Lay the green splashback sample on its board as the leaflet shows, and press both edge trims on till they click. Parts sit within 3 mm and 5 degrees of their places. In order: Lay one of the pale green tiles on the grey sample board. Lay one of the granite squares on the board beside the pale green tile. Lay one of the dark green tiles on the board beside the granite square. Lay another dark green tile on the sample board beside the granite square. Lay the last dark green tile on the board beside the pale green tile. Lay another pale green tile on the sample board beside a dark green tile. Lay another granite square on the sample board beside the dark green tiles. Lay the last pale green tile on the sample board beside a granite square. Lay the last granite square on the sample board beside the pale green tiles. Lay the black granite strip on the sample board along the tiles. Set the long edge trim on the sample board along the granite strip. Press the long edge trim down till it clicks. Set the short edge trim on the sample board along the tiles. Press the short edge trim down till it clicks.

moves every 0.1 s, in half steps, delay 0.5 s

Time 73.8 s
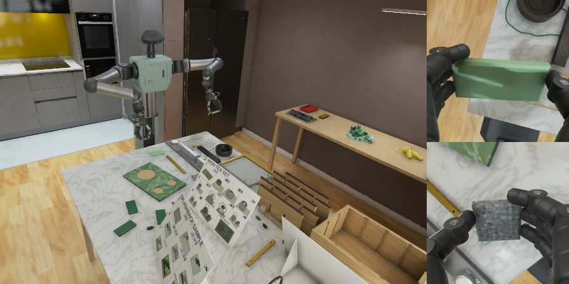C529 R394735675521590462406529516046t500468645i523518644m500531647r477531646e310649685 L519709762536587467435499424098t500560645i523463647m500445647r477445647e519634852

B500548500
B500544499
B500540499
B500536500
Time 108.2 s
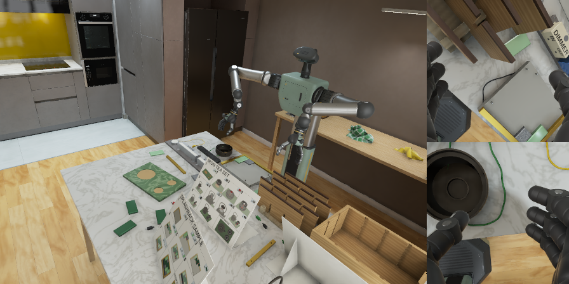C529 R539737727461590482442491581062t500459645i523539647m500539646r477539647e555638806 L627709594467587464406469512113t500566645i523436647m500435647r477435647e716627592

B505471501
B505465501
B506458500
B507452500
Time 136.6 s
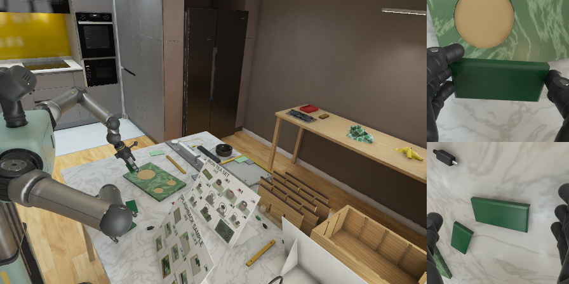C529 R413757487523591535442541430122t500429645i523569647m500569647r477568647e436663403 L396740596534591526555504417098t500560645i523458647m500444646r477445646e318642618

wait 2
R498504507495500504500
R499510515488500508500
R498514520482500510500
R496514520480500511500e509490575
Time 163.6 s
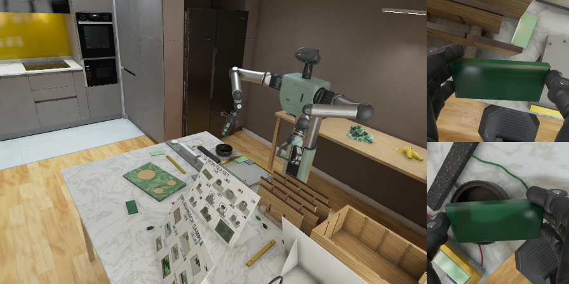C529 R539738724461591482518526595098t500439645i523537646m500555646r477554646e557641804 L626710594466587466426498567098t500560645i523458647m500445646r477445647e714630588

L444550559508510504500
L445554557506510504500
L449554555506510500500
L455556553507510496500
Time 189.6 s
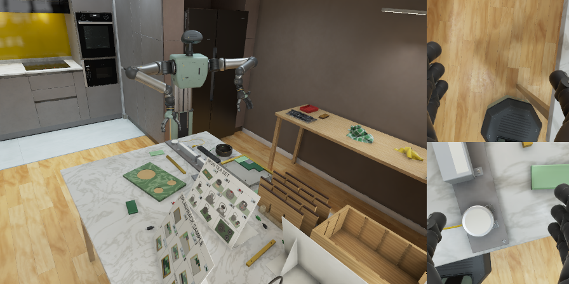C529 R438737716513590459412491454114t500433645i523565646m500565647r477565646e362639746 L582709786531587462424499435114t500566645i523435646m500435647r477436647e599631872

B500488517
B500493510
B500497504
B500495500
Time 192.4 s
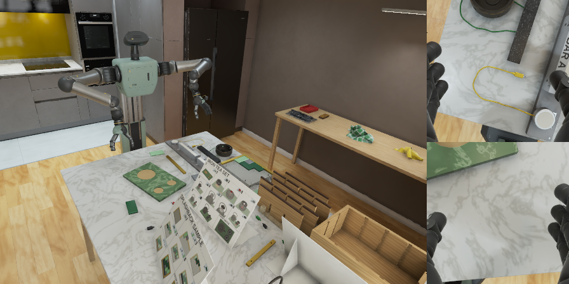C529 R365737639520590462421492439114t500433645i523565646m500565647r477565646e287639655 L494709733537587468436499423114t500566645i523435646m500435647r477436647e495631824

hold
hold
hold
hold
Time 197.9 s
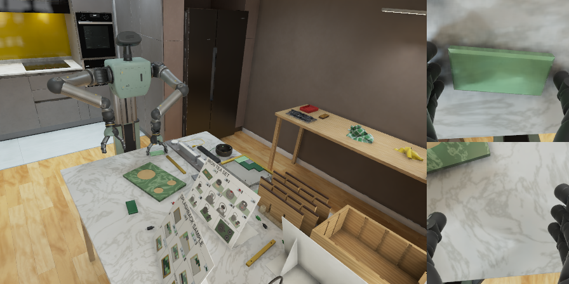C529 R355737632520590462421491439114t500433645i523565646m500565647r477565646e275639646 L413771688501600500410501457122t500571644i523431646m500431647r477431647e454662736

Li500511500m500511500r500511500
Lt500489500i500506500m500511500r500510500
Lt500490500i500499500m500505500r500505500
L501504504t500501500i500501500m500501500r500501500
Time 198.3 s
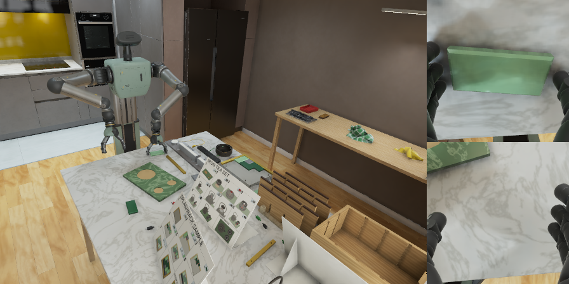C529 R355737632520590462421491439114t500433645i523565646m500565647r477565646e275639646 L412771688501600500410500457117t500569644i523436646m500435647r477435647e454662737

Lt500494503i500506501m500504501r500504501
Lt500485503i500511501m500509501r500509501
Lt500478503i500513501m500511501r500512501
Li500511501
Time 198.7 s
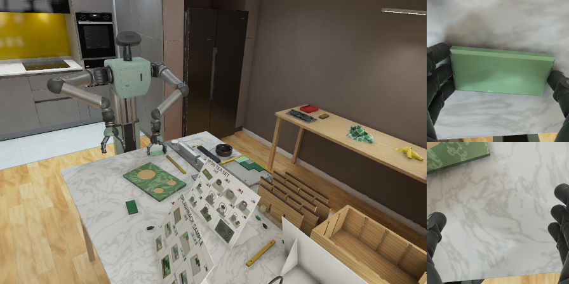C529 R355737632520590462421491439114t500433645i523565646m500565647r477565646e275639646 L413771688501600500410501457100t500563644i523445646m500445646r477445646e455662737

Lt500475501i500514500m500513500r500513500
hold
Lm500513500r500514500
hold
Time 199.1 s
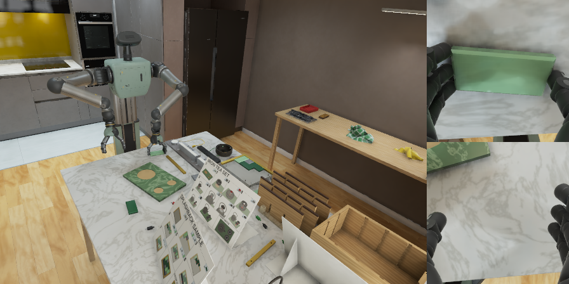C529 R355737632520590462421491439114t500433645i523565646m500565647r477565646e275639646 L413771688501600500410501457099t500563645i523446647m500446647r477446647e454662736

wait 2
L502480506
L506454506
L511432507497500499500
L515424514495500497500
L524422521486500496500
L535430528477500493500
L543440534472500491500
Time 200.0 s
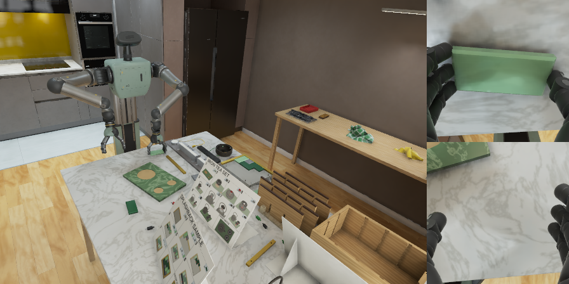C529 R355737632520590462421491439114t500433645i523565646m500565647r477565646e275639646 L413768688501600500410501457098t500562645i523447646m500447647r477447647e455662737

L546448537469500489500
L555454543469500489500
L563458548473500488500
L573464553481500487500e545480597
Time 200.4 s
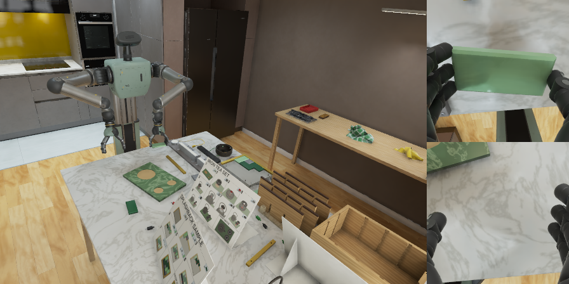C529 R355737632520590462421491439114t500433645i523565646m500565647r477565646e275639646 L417753691504600492410500457098t500562645i523447646m500447646r477447647e462652742

L581472557489500487500e537480597
L581482557496498489500e526486597
L581490557501498491500e524492591
L582494557505498490500e517494583
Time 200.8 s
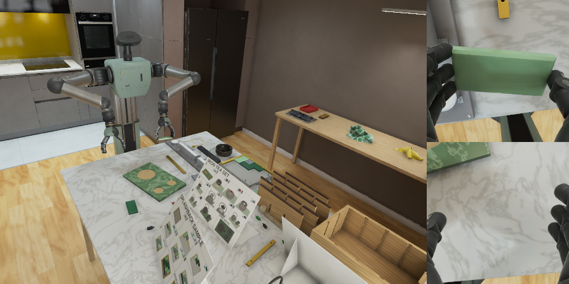C529 R355737632520590462421491439114t500433645i523565646m500565647r477565646e275639646 L429742699512595470410497457098t500562645i523447646m500447646r477447647e474645758

L582496557507498489500e510498581
L582498555508496491500e505500578
L580500555508496491500e502500573
L574502551508498491500e498500564
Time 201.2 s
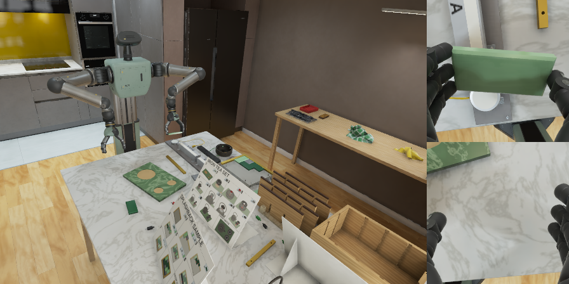C529 R355736632520590462421491439114t500433645i523565646m500565647r477565646e275639646 L447736710520591463410502456098t500562645i523447646m500447646r477447647e483641780

L563504544506498494500e495500554
L547504533504498494500
L531502523
L515500512501500497500
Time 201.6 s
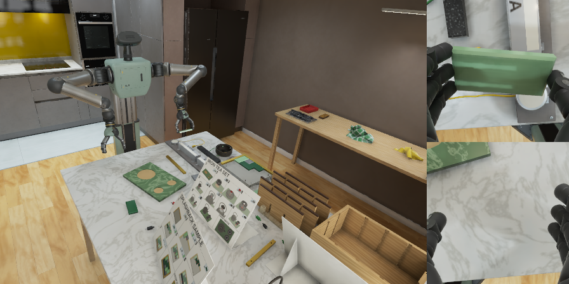C529 R355737632520590462421491439114t500433645i523565646m500565647r477565646e275639646 L465736722527591468411511455098t500563645i523447646m500447646r477447647e485640799

hold
hold
hold
hold
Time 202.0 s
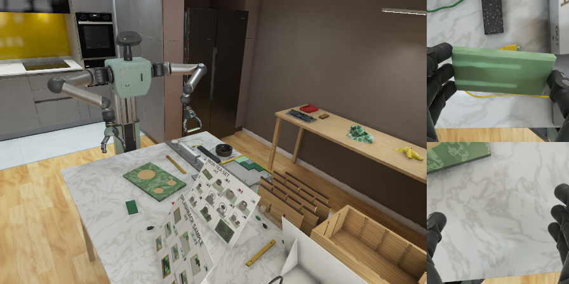C529 R355736632520590462421491439114t500433645i523565646m500565647r477565646e275639646 L478737731532590472413517454098t500563645i523447646m500447646r477447647e485641812

hold
L497498503
hold
hold
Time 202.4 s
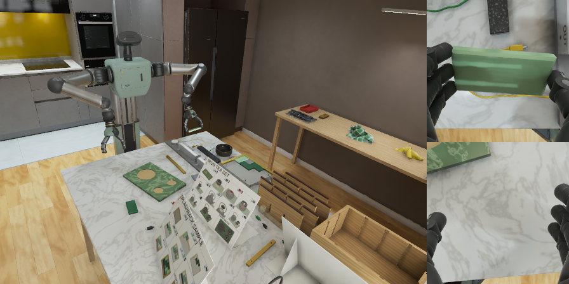C529 R355737632520590462421491439114t500433645i523565646m500565647r477565646e275639646 L480737731533590472413518455098t500563645i523447646m500447646r477447647e484641814

L498498501
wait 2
B505498500
B514494499
B524490499
B532486498
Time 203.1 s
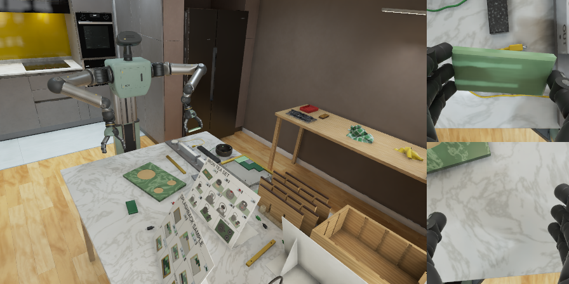C529 R355737632520590462421491439114t500433645i523565646m500565647r477565646e275639646 L479737731533590472413518455098t500563645i523447646m500447646r477447647e484641814

B539483498
B546480498
B550478498
B551478497
B552478497
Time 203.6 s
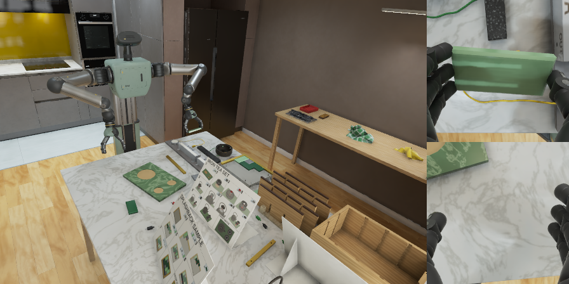C529 R357736627520590461421491439114t500433645i523565646m500565647r477565646e277639640 L481737727533590472413518455098t500563645i523447646m500447646r477447647e486641807

B551478497
B548479497
B543481498
L497496505500500500500 B537484498
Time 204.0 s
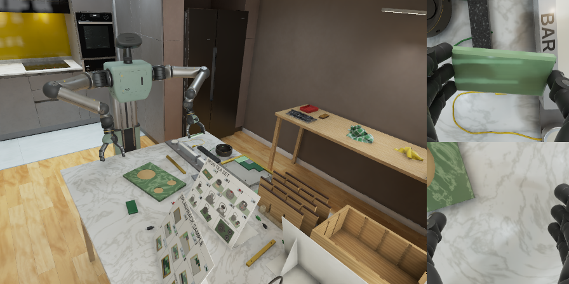C529 R361737606519590462421491440114t500433645i523565646m500565647r477565646e282639620 L486737704532590472412518455098t500563645i523447646m500447646r477447647e492641786

L497496505 B528488499
B519492499
B509496500
hold
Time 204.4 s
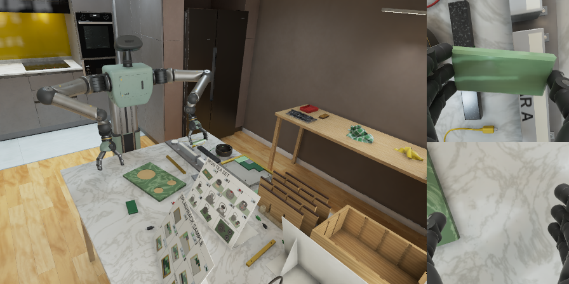C529 R366737582519590461420491440114t500433645i523565646m500565647r477565646e286639597 L492737679532590472412518456098t500563645i523447646m500447646r477447647e498641761

hold
hold
hold
hold
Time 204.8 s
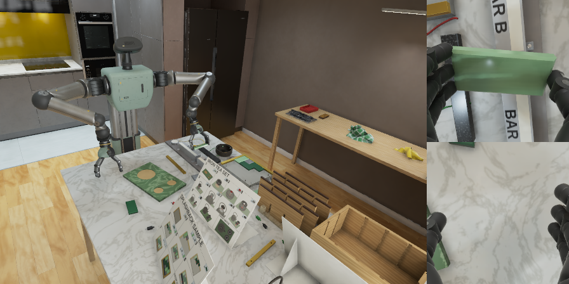C529 R369737568519590462420492441114t500433645i523565646m500565647r477565646e289639584 L495737664532591472412518457098t500563645i523447646m500447646r477447647e502641747

hold
hold
hold
hold
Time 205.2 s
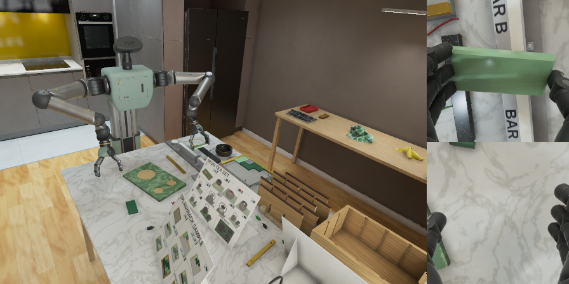C529 R369736569519590461420491441114t500433645i523565646m500565647r477565646e289639583 L495737665532590472412518456098t500563645i523447646m500447646r477447647e502641747

hold
R503502497501508496500t500496500i500504500m500504500r500504500
R508506491504518492500
R510506486506526487500
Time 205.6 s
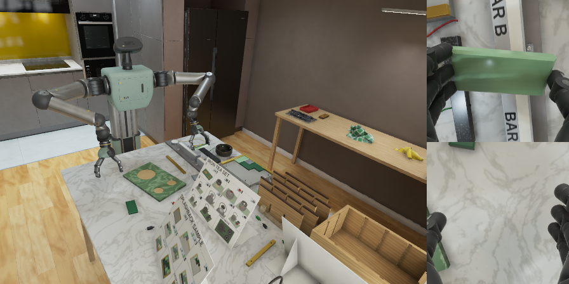C529 R369737568519590461420491441114t500433645i523565646m500565647r477565646e289639583 L495737664532591472412518456098t500563645i523447646m500447646r477447647e502641746

R514506485506530485500
R514508485506532485500
R514510485508532485500
R513508483507532483500
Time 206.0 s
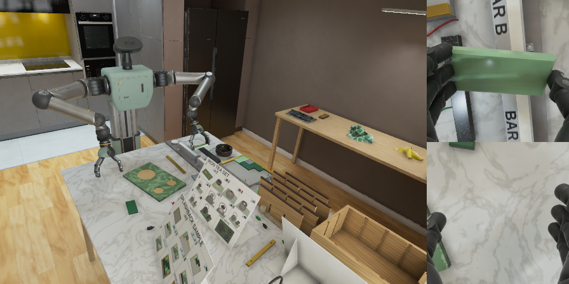C529 R369737568519590461419492441114t500433645i523565646m500565647r477565646e289639583 L495737665532590472412518456098t500563645i523447646m500447646r477447647e502641746

R513508483507532483500
R514510485508532485500
R516510484507534483500
R514510485505532484500
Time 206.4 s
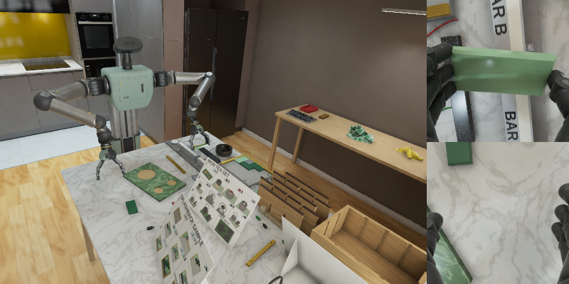C529 R372739564519590461408503462122t500430645i523569646m500569647r477569646e292641582 L495737665532590472412518456098t500563645i523447646m500447646r477447647e502641746

R513510483506532485500e518504492
R513510483508532485500
R513512483507532483500
R513514483507532483500
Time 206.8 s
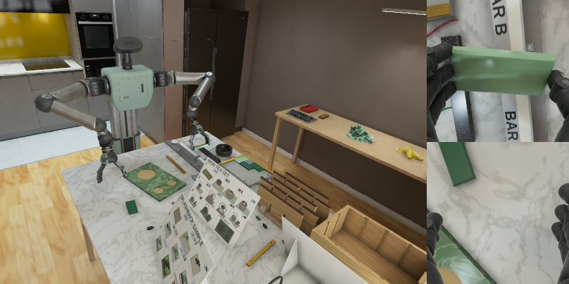C529 R376741560521590461402517486122t500429645i523569646m500569647r477569646e294643582 L495737665532590472412518456098t500563645i523447646m500447646r477447647e502641746

R513512483509532484500
R514512485509532484500
R514516485508532485500
R515514482508532485500
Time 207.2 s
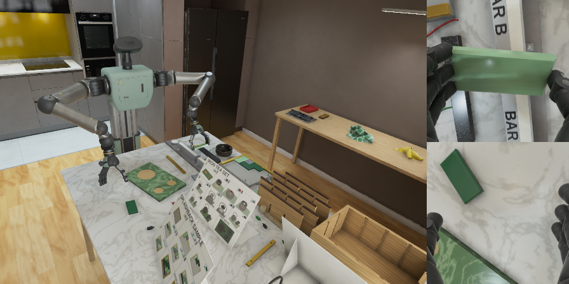C529 R379744556522589461405528512122t500429645i523569646m500569647r477569646e296644581 L495737665532590472412518456098t500563645i523447646m500447646r477447647e502641746

R514516485509532484500
R514516485509532482500
R513516483507530483500
R513516483507530483500
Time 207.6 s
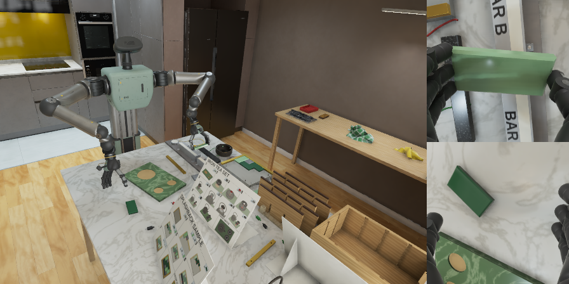C529 R382747552523589461415538536122t500429645i523569646m500569647r477569646e299648580 L495737665532590472412518456098t500563645i523447646m500447646r477447647e502641746

R514516485509532484500e518512496
R512514485508530485500 Lt500476501
R510512486506526487500
R508510491505520490500
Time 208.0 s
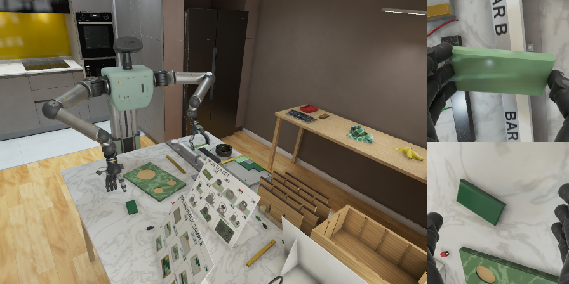C529 R386751548524589461432544558122t500429645i523569646m500569647r477569646e301651580 L495737665532590472412518456098t500563645i523447646m500447646r477447647e502641746

R504504494504512492500
R501500497501506497500
hold
hold
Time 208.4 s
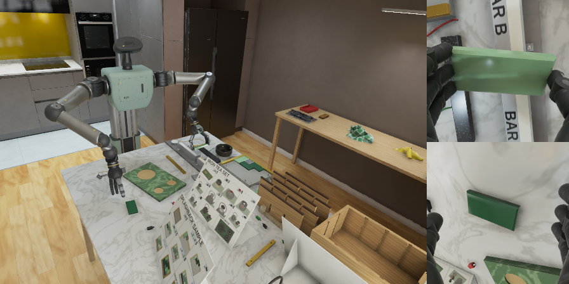C529 R389755544526588461453547575122t500429645i523569646m500569647r477569646e304654579 L495737665532590472412518456098t500563645i523447646m500447646r477447647e502641746

hold
R506504498508500504500
R513508496513500508500
R521510493519500513500
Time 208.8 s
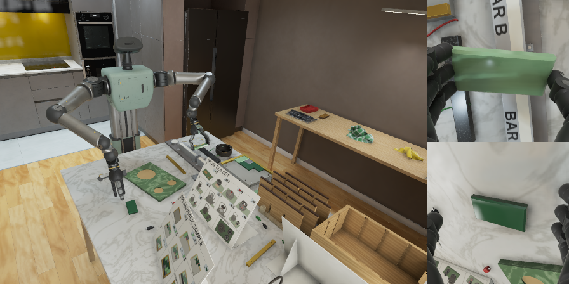C529 R391756542527588461464547581122t500429645i523569646m500569647r477569646e305656579 L495737665532590472412518456098t500563645i523447646m500447646r477447647e502641747

R522512490522500514500
R522512490522500514500
R520514491520500516500
R520514491520502516500
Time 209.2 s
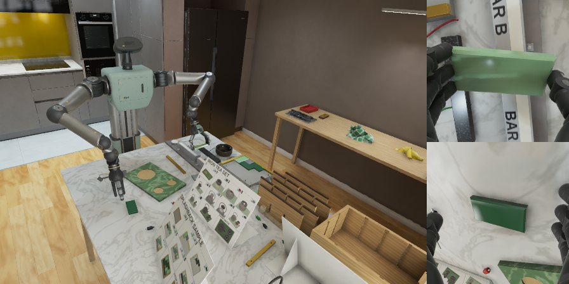C529 R391757542525589463463545582122t500429645i523569646m500569647r477569646e307656579 L495737665532590472412518456098t500563645i523447646m500447646r477447647e502641747

R522514490522502516500
R521514493522500514500
R519516494519500513500e622516535
R513522494514502510500e616528543
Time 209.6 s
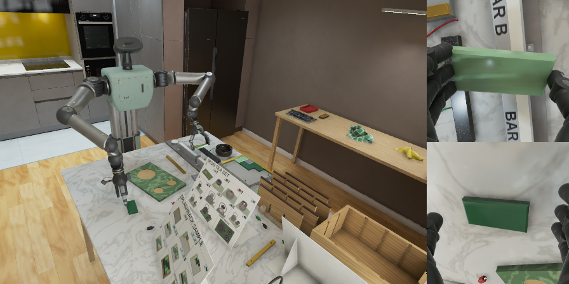C529 R396760540517596477460528587122t500429645i523569646m500569647r477569646e321657578 L495737665532591472412518456098t500563645i523447646m500447646r477447647e502641746

R509526495507500508500e600536551
R501530502503500503500
R500520500
R494512500
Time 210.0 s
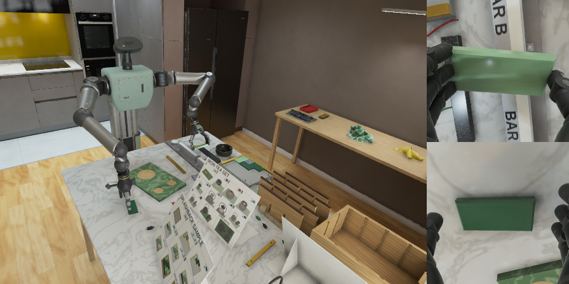C529 R401764538505600494458508591122t500429645i523569646m500569647r477569646e342660581 L495737665532590472412518456098t500563645i523447646m500447646r477447647e502641747

hold
hold
hold
Rt500504500i500496500m500497500r500496500
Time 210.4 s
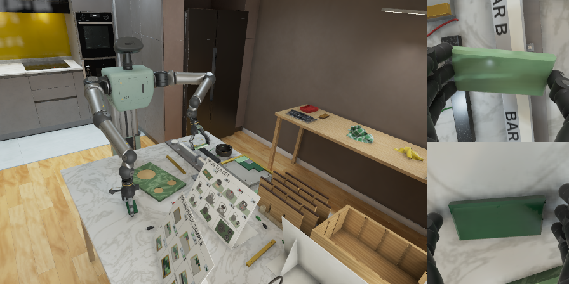C529 R403769537500600502458498591122t500429645i523569646m500569647r477569646e360665589 L495737665532591472412518456098t500563645i523447646m500447646r477447647e502641747

Rt500507500i500492500m500493500r500492500
Rt500510500i500490500m500490500r500490500
Rt500512500i500489500m500489500r500489500
Rt500511500i500489500m500488500r500500501
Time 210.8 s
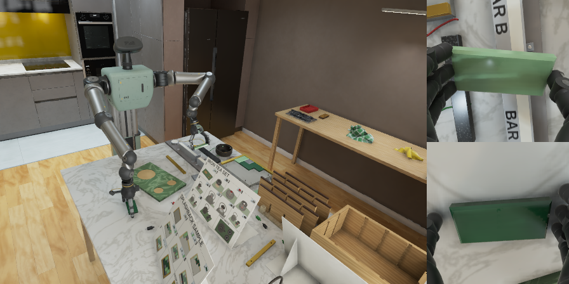C529 R404771537501600500459500591122t500429645i523569646m500569647r477569646e362667590 L495737665532590472412518456098t500563645i523447646m500447646r477447647e502641747

Rt500510500i500488500m500488500
Rt500509501i500494500m500499500r500504500
R492504507501500502500t500496501i500494501
Rt500506502i500498501m500494501r500495500
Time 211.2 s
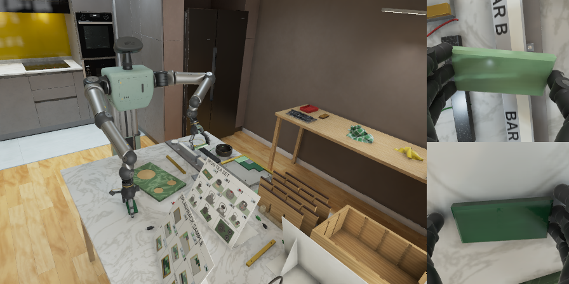C529 R404771536501600501459500591114t500432644i523562646m500564646r477563646e362667590 L495737665532590472412518456098t500563645i523447646m500447646r477447647e502641746

Rt500514503i500494501m500488501r500491501
Rt500522502i500491500m500485501r500488501
Rm500487501r500492501
Rt500524500i500491499m500483500r500490500
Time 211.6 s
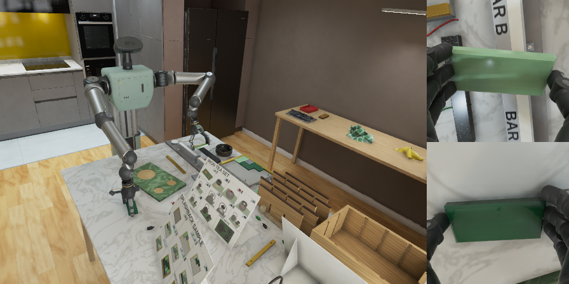C529 R404771536501600501459499591100t500439644i523551646m500556646r477560647e362667590 L495737665532590472412518456098t500563645i523447646m500447646r477447647e502641747

Rt500524500i500495500m500481500r500488501
Rt500524500m500479500r500487501
Ri500500501r500486501
hold
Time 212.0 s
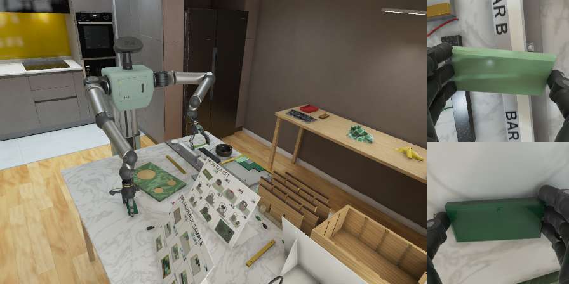C529 R404771536500600501459499591099t500440645i523548647m500556646r477556647e363667591 L495737665532590472412518456098t500563645i523447646m500447646r477447647e502641747

hold
hold
hold
R489480510 L501474496499500498500
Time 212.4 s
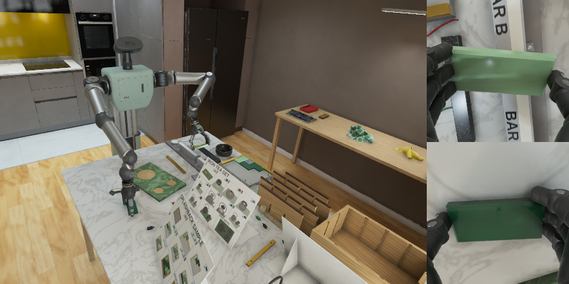C529 R404771536500600501459499591098t500441645i523541646m500556646r477556647e363667590 L495737665532590472412518456098t500563645i523447646m500447646r477447647e502641746

R484452514 L505448490497500497500
R479426511497496499500t500522500i500494499m500480500r500488500 L508424485497500497500
R475420519495492497500 L511410484496500495500
R469430527488484496500 L512412485496500495500
R463448536481476494500i500500501m500479500r500487501e394474473 L512424485497500497500
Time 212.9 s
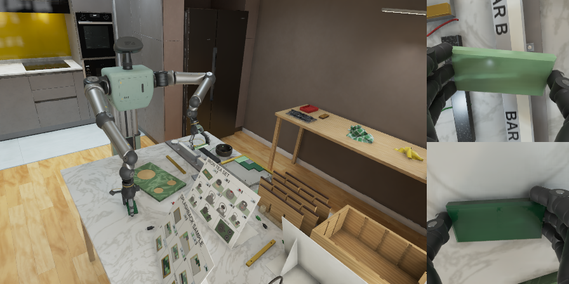C529 R404771536500600501459499591098t500441645i523540646m500556646r477556647e363667591 L495737665532590472412518456098t500563645i523447646m500447646r477447647e502641747

R462462536478472492500 L509442489497500497500e497472499
R463468536478472492500 L506460492
R462470538479470494500 L503478495
R460474539482470496500
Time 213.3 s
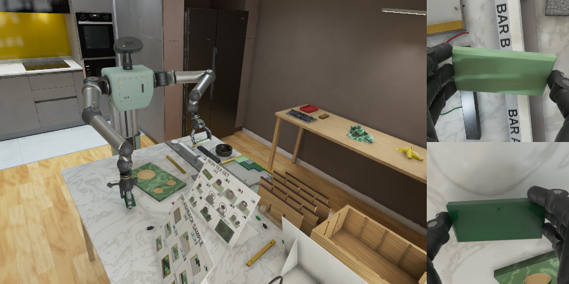C529 R401758539500600499456501590098t500441645i523537646m500557646r477557646e347655581 L498723662534589469412519456098t500563645i523447646m500447646r477447647e501636748

R460474539482470496500
R457476540482470498500
R455478541484468501500
R453480541485466505500
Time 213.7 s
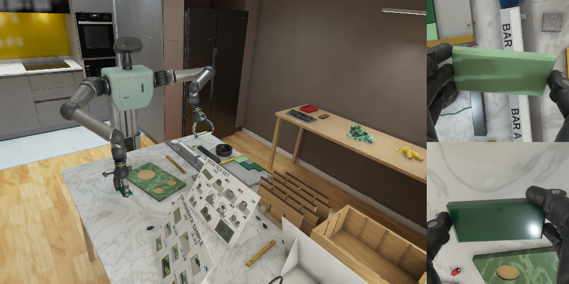C529 R393749546507598483440518578098t500442645i523537647m500557646r477557646e323649577 L500709659536587467412520456098t500563645i523447646m500447646r477447647e501630749

R453482543485466507500
R455482543488468508500
R458484537491470510500
R461486534491474511500
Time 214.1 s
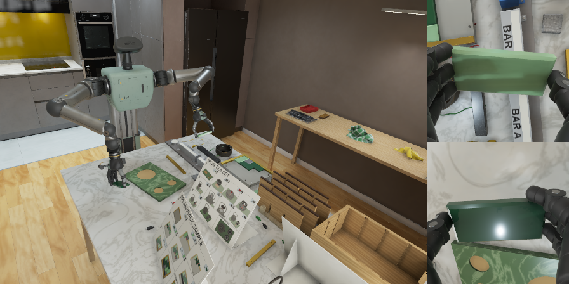C529 R385743554514595471424530558098t500442645i523537647m500557646r477557646e306646578 L501709659536587468413520456098t500563645i523447646m500447646r477447647e501630749

R471490527492480509500
R483492518495486504500
R491496510
hold
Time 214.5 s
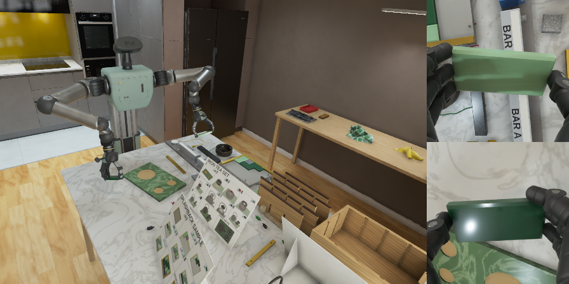C529 R375739563518592464411531534098t500442645i523537647m500557646r477557646e294645582 L500709659536587468413520456098t500563645i523447646m500447646r477447647e501630749

hold
hold
B500501500
B498506500
